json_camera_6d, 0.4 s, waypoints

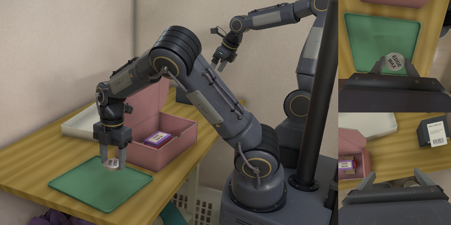R 186 -166 1548, -38 75 54, 52 -31 80, 110. L -170 151 1142, -4 93 37, 85 22 -47, 57. Base. Camera 1504, 4 -93 -38
{"right": {"position": [0.186, -0.166, 1.548], "rotation": [-0.763, -0.585, 0.275, 0.522, -0.305, 0.796], "gripper": 0.110}, "left": {"position": [-0.170, 0.151, 1.142], "rotation": [0.518, -0.303, 0.800, 0.855, 0.223, -0.468], "gripper": 0.057}, "base": [0.000, 0.000, 0.000]}

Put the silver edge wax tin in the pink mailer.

{"right": {"position": [0.186, -0.166, 1.548], "rotation": [-0.763, -0.585, 0.275, 0.522, -0.306, 0.796], "gripper": 0.110}, "left": {"position": [-0.105, 0.071, 1.247], "rotation": [0.518, -0.305, 0.799, 0.855, 0.224, -0.468], "gripper": 0.054}, "base": [0.000, 0.000, 0.000]}
